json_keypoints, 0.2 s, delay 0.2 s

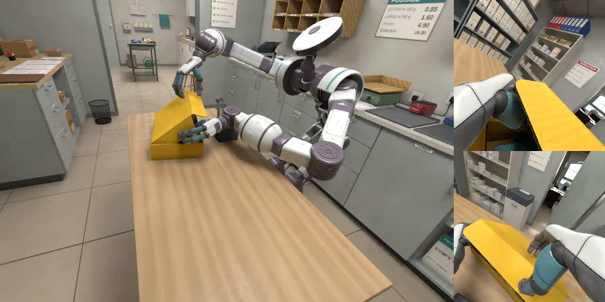R 809 -54 219, -5 18 -98, 99 13 -3, 68, tips 21 14 153, 30 102 155, 6 102 154. L 900 165 115, 93 -24 -29, -27 -96 -10, 0, tips 24 -49 152, 31 -67 154, 6 -65 151. Base. Camera 1072 952 525, -37 -77 -52, -92 39 7
{"right": {"points": [814.9, -76.5, 336.7, 765.5, -60.1, 220.0, 852.4, -48.7, 217.8], "thumb": [21.4, 14.0, 153.2], "index": [30.0, 102.3, 154.6], "middle": [5.7, 102.1, 154.5]}, "left": {"points": [788.3, 193.6, 149.5, 896.8, 155.8, 113.7, 902.3, 174.9, 115.7], "thumb": [23.6, -49.1, 152.5], "index": [31.2, -66.5, 154.2], "middle": [6.0, -65.1, 151.2]}, "base": [0.0, 0.0, 0.000]}

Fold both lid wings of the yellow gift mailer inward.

{"right": {"points": [812.7, -79.0, 327.8, 766.8, -61.9, 211.1, 847.0, -51.4, 209.1], "thumb": [21.5, 17.2, 153.2], "index": [30.0, 98.5, 154.7], "middle": [5.7, 98.5, 154.5]}, "left": {"points": [788.6, 194.2, 148.6, 897.0, 156.4, 112.5, 902.5, 175.5, 114.5], "thumb": [26.3, -81.6, 136.9], "index": [28.9, -43.2, 142.4], "middle": [6.8, -58.7, 148.4]}, "base": [0.1, -0.1, 0.000]}
